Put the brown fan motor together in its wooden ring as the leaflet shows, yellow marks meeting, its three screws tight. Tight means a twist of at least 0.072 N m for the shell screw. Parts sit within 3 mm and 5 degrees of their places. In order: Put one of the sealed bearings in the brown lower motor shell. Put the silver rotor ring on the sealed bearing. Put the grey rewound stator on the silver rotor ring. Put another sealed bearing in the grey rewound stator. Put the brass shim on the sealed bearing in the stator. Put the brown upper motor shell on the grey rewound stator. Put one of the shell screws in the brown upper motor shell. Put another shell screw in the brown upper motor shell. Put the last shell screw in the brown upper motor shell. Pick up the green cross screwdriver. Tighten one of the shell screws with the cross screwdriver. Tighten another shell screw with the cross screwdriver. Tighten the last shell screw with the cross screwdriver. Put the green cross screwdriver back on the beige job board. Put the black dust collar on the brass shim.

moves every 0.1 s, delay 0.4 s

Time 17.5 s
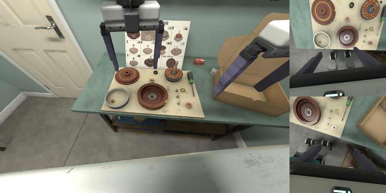C554 R570558298500600500600500508128e625496247 L490556324500600500600500509128e423502292

hold
R500497500 L500497500
R500490500e500491500 L500490500e500491500
R500482500e500482500 L500482500e500482500
R500478500e500478500 L500477500e500478500
R500477500e499478500 L500477500e501478500
R500479500e500479500 L500479500e500479500
R500485500e501482501 L500486500e499482501
R500494500 L500494500
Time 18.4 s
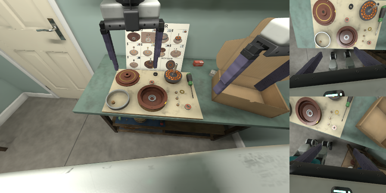C554 R570557298500600500600500508128e625497247 L490555324500600500600500509128e423503292

hold
R500500500
hold
hold
hold
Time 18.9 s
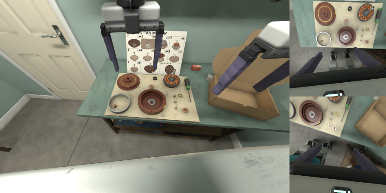C554 R570558298500600500600500508128e625496248 L490556324500600500600500509128e423502292

hold
R501500500500501500500
R503500500500502501500
R505499499501503502500e504505493
R506499499501504502500e505505491
R506500498500505503500e505507491
R507500499500506504500e506510490
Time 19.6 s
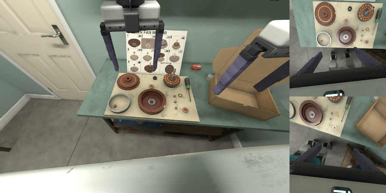C554 R570557298500600500600500507128e625497247 L490556324500600500600500509128e423502292

R508500499500507504500e507512490
R507501498500507504500e508515491
R506502498500506505500e508517491
R504503498500506506500e508519491
R503503498500506506500e507520493
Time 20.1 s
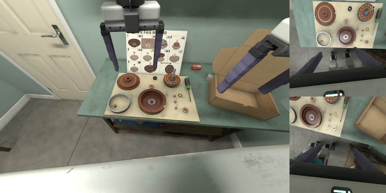C554 R573557298494600501600506499128e628501243 L490556324500600500600500509128e423502292

R501504498500506507500e506522495
R498505499499505507500e506524498
R495505500499503507500e505524501
R492505501499502507500e503524506
R489505501498501507500e502523510
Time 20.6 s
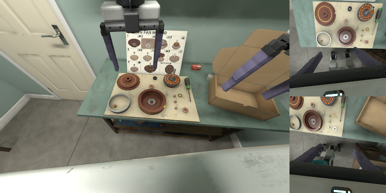C554 R576559297483598503597518486128e633514237 L490556324500600500600500509128e423502292

R486505501498499507500e501523514
R484504502498498506500e499524516
R482503502498497505500e497521521 Le500500500
R480501503499496503500e497516524
R479499503499495502500e494512527
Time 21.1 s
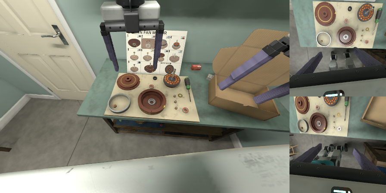C554 R573561297470595502593530481128e635525240 L490556324500600500600500509128e423502292

R479499503499494501500e493507527
R479498503499494499500e492503528
R480497502500494498500e490500528
R482497501501494496500e490496526
R484497501501494495500e489490525
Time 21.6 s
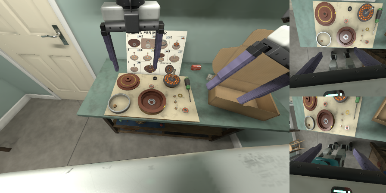C554 R562563298462593497592537486128e633535252 L490556324500600500600500509128e423502292

R486496501501494494500e489487523 Le500500500
R489496501502494493500e488485520
R491495501502495493500e488483518
R492495501502496493500e489481515
R494496502503497492500e489483514
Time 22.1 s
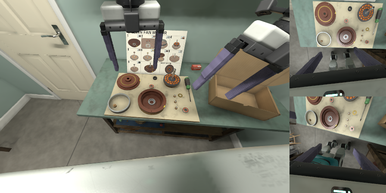C554 R551561300470595493595530498128e626532270 L490556324500600500600500509128e423502292

R496496502503498492500e489483512
R498496502502498493500e490483509
R499496502502499493500e492482506
R500496501503499494500e492485505
R500496501503499495500e494489504
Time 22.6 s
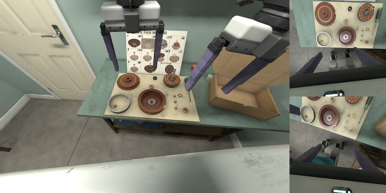C554 R547559300484598494598517506128e620524277 L490556324500600500600500509128e423502292

R501497501502500496500e495490502
R501498501501500497500
R500499501501500498500
hold
hold
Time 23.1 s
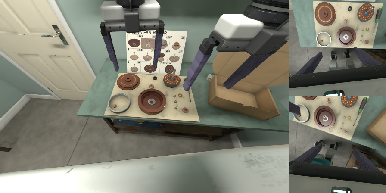C554 R547556301496600499600504509128e616516281 L490556324500600500600500509128e423502292

hold
B500500495
B500500481
R501500500 B500500465
L502500499 B500500459
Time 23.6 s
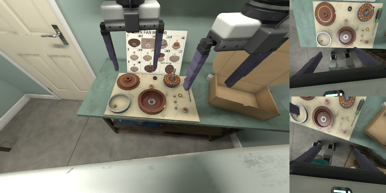C554 R547556301500600500600500509128e615514282 L490555324500600500600500509128e423502292

B500500465
B500500481
B507500493
L498500501 B520500493
B536500485
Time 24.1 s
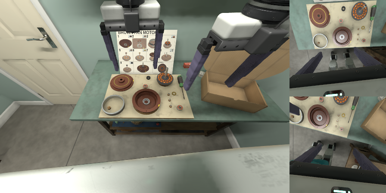C554 R547556301500600500600500509128e615514281 L490555324500600500600500509128e423502292

B547499479
B552499477
L501500500 B549499478
B540499481
B526499487
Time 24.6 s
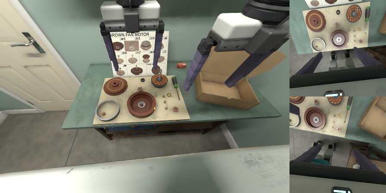C554 R547556302500600501600500509128e615514284 L490555324500600501600500509128e424502296

L500499498 B511500495
hold
hold
hold
hold
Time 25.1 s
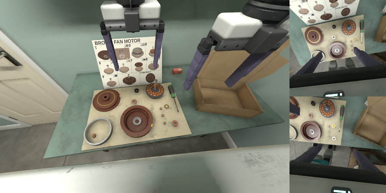C555 R547556301500600500600500509128e615514281 L490556324500600500600500509128e424502291

hold
hold
R497519498500500500460 L489512492500501500460
R495540497500500500460 L477526483500502500460
R492553497500500500460 L469536478500503500460
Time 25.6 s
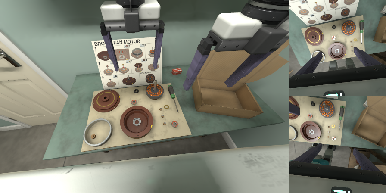C555 R547556301500600500600500509128e615514281 L490556324500600500600500509128e423502292

R491559496e503521502 L465539475500504500500
R492562495500500500460e501521503 L464541473499503500464
R492562495500500500460 L464541472499503500500
R491562495500500500475 L464542472499504500500
R491560495 L463541473499504501500e463519478
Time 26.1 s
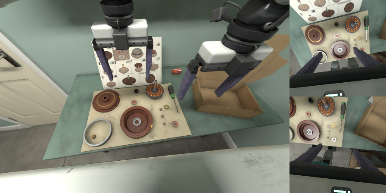C555 R544574300500600500600500509105e616522283 L479568317500600501600500505105e407509289

R492552496 L463541473499503501500e465518475
R495541497501500501500 L464541473499503500500e467520472
R497523498 L464541473500504500500
L465540474500504501500
R500500500 L470534477500503501500
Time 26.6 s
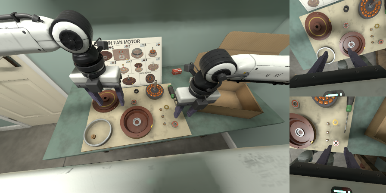C555 R540608297501600499600499509050e613537287 L459591302500600501600500498080e385521278

L476526482500502500500
L487515490
hold
L500500500
hold
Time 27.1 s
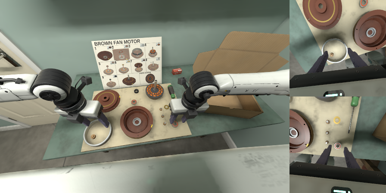C554 R539617297500600500600500509050e613539287 L441612288500600501600500492080e370531260

R500502500
R500512500
R500522499
R500523499
R500517500
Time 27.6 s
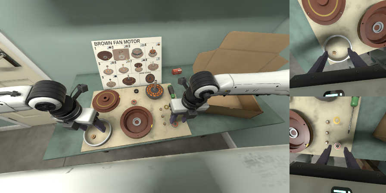C555 R539617297500600500600500509050e612539287 L438614286500600500600500491080e369532259

R500509500
hold
hold
hold
R500500500500500500460
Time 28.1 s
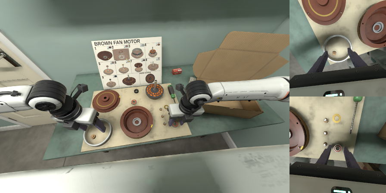C554 R539626296500600500600500509050e612544287 L438614286500600500600500491080e370532259

R500500500500500500460
R500500500500500500460
hold
R500500500500500500460
R500500500500500500490
R498492500500500500490
R495479500500500500490
R483472501
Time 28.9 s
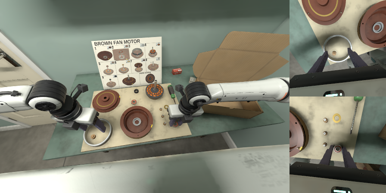C554 R539626297500600500600500509033e612544287 L438614286500600500600500491080e370532259

R465472502e468488528
R451477504
R444483504
R442490503
R442496503
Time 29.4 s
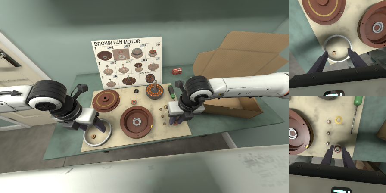C554 R533617297500600500600500509033e605540293 L438614287500600500600500491080e369532260

R444502503
R446507503
R459513503
R478521502
R492521501
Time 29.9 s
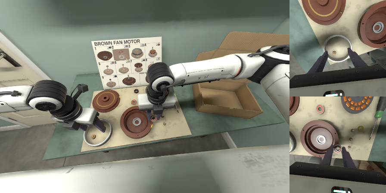C554 R505611299501600500600499509033e579540306 L438614286500600500600500491080e370532260

R498513501
hold
R500501500
hold
hold
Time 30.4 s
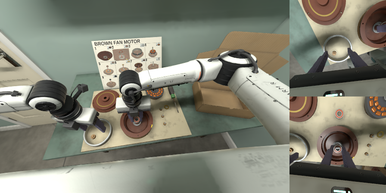C554 R487619300500600500600500509033e561545309 L438614286500600500600500491080e370532260

R500503500
R501507500
R501508500
R500507501
R500507501
R500507500
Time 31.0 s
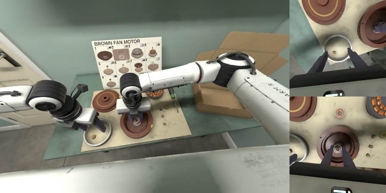C554 R487622300500600500600500509033e561546308 L438614286500600500600500491080e370532259

R500505500
hold
hold
hold
R500501501500500500512
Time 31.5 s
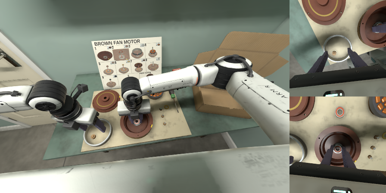C554 R487625300500600500600500509033e561548308 L438614287500600500600500491080e370532260

hold
hold
hold
hold
hold
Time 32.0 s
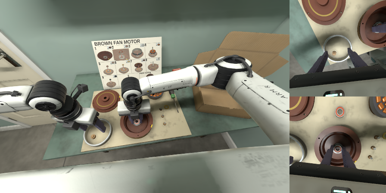C554 R487625300500600500600500509033e561548308 L438614286500600500600500491080e370532260

R501490500 L500507500
R501473502 L499520500
R506461511 L499526500499500500500
R513458526 L500522500
R520463538 L500514500
R525470545
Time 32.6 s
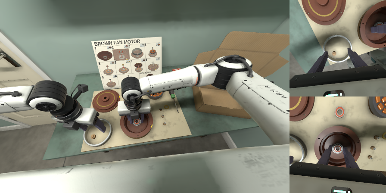C554 R487622300500600500600500509045e561545309 L438617286500600500600500491080e370534260

R526474548
R526475550
R526478551
R527482551
R526488548
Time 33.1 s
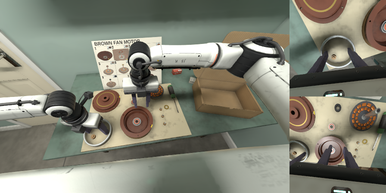C554 R497602318500600500600500509045e572534308 L438625286500600499600500491080e371537261

R522494541
R514498528
R506500512
hold
hold
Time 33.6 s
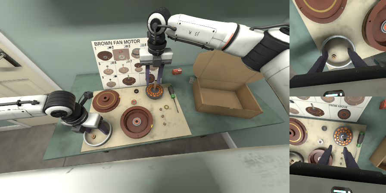C554 R511592345500600499600501509045e576530308 L438625286500600500600500491080e371537261

hold
hold
R499501500
hold
hold
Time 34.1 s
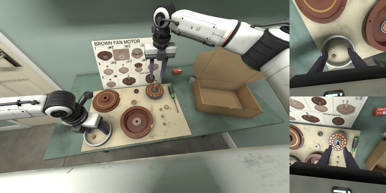C554 R514592350500600500600500509045e575530308 L438625287500600500600500491080e371537261

hold
L500500500500500500520
hold
hold
hold
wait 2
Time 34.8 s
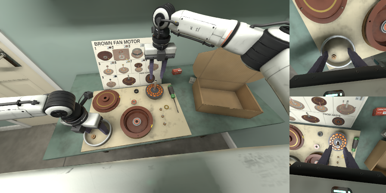C554 R514592350500600500600500509045e575530308 L438625286500600500600500491080e371537261

L500494500
L501483500e500491500
L509471503e504484508
L522464507
L536469511
L547482514
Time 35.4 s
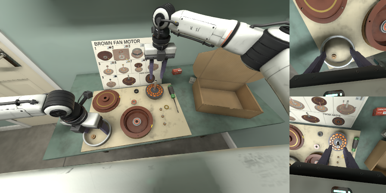C555 R514592350500600500600500509045e575530308 L438622286500600499600500491097e371535261

R500500500 L552493515
L553498514
L554498515e549498536
L554498515
L546503513
